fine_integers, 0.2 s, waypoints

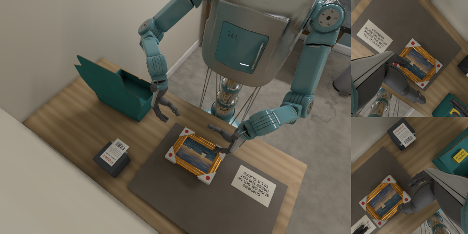R 513 -99 220, 8 79 -61, 25 -61 -75, 64, tips 15 7 125, 21 86 126, 4 86 126. L 507 102 224, 1 -86 -50, -21 -49 85, 96, tips 15 12 123, 21 -104 125, 4 -107 125. Base. Camera 859 167 922, -43 -30 -85, -55 83 -1
51264,-9864,22027,-22251,-2364,-2275,6352,1496,750,12454,2073,8570,12556,410,8633,12557,50669,10183,22361,20890,-2105,1381,9600,1513,1190,12269,2116,-10436,12469,406,-10659,12514,0,0,0

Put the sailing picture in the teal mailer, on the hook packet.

53085,-4269,20643,-21426,-902,-1346,6339,1512,761,12407,2069,8565,12559,411,8620,12510,52629,11893,20753,21025,-745,1122,9600,1443,1170,12345,2113,-10539,12444,412,-10663,12509,0,14,0
